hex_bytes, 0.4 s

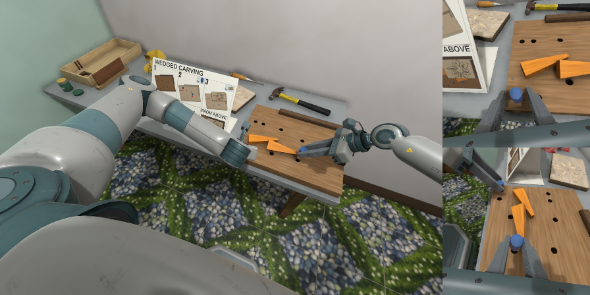R 323 584 408, -55 76 34, 53 1 85, 27. L 80 621 452, 16 77 62, 97 0 -25, 47. Base. Camera 686, 0 81 59, 100 0 0

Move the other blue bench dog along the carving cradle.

7F480A80F800800800FF77F9807832800800800F25800800800
